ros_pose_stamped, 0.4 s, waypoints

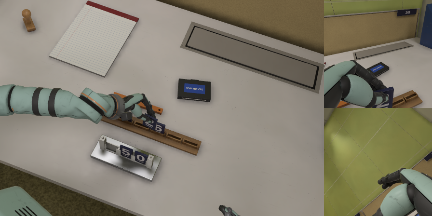R 427 -158 353, -14 98 16, 95 9 29, 81, tips 13 -10 103, 18 89 104, 3 90 105. L 621 169 167, 24 -60 -76, -93 -37 -1, 2, tips 12 -33 105, 18 -46 106, 3 -48 105. Camera 141 -196 1168, 44 31 -84, 67 -74 8
right_pose: {position: {x: 0.4268, y: -0.1583, z: 0.3527}, orientation: {x: -0.347, y: -0.546, z: -0.578, w: 0.497}}
right_gripper: {position: 0.0806}
right_thumb: {thumb_x: 0.0126, thumb_y: -0.0103, thumb_z: 0.1033}
right_index: {index_x: 0.0178, index_y: 0.0890, index_z: 0.1043}
right_middle: {middle_x: 0.0034, middle_y: 0.0896, middle_z: 0.1053}
left_pose: {position: {x: 0.6208, y: 0.1688, z: 0.1670}, orientation: {x: 0.777, y: -0.527, z: 0.286, w: 0.190}}
left_gripper: {position: 0.0015}
left_thumb: {thumb_x: 0.0121, thumb_y: -0.0330, thumb_z: 0.1051}
left_index: {index_x: 0.0176, index_y: -0.0462, index_z: 0.1064}
left_middle: {middle_x: 0.0034, middle_y: -0.0480, middle_z: 0.1050}

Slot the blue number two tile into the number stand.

right_pose: {position: {x: 0.4264, y: -0.1580, z: 0.3529}, orientation: {x: -0.348, y: -0.546, z: -0.578, w: 0.497}}
left_pose: {position: {x: 0.5328, y: 0.2222, z: 0.1564}, orientation: {x: 0.773, y: -0.533, z: 0.282, w: 0.196}}
left_gripper: {position: 0.0000}
left_thumb: {thumb_x: 0.0137, thumb_y: -0.0453, thumb_z: 0.1010}
left_index: {index_x: 0.0169, index_y: -0.0369, index_z: 0.1032}
left_middle: {middle_x: 0.0036, middle_y: -0.0450, middle_z: 0.1039}
